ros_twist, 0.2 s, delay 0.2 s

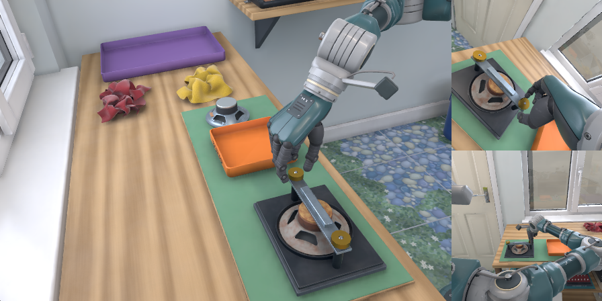R 607 -141 91, 0 0 -100, 93 37 1, 22, tips 15 21 124, 15 72 125, 6 43 72, -10 41 61, -21 39 56. Camera 778 347 521, -8 -80 -59, -98 16 -8

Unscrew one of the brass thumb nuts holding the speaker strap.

twist: {linear: {x: -0.015, y: -0.047, z: 0.000}, angular: {x: -0.02, y: 0.00, z: -0.48}}
gripper: {position: 0.022}
thumb: {thumb_x: 0.000, thumb_y: 0.000, thumb_z: 0.000}
index: {index_x: 0.000, index_y: 0.000, index_z: 0.000}
middle: {middle_x: 0.000, middle_y: 0.000, middle_z: 0.000}
ring: {ring_x: 0.000, ring_y: 0.003, ring_z: 0.005}
little: {little_x: 0.004, little_y: 0.000, little_z: 0.008}
